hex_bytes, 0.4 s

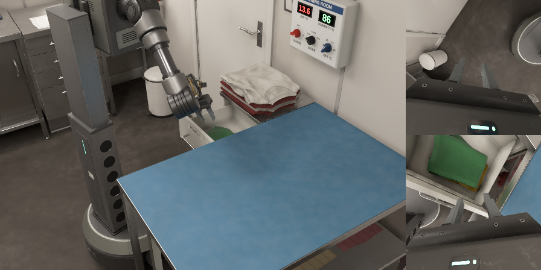R -24 1100 1684, 38 92 6, 89 -35 -28, 46. L -366 979 2290, 20 97 17, -44 24 -86, 38. Base. Camera 1959, -2 58 82, 100 4 0

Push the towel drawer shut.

7A97A17D57A883A72E9AF800800800800800800A74800800800
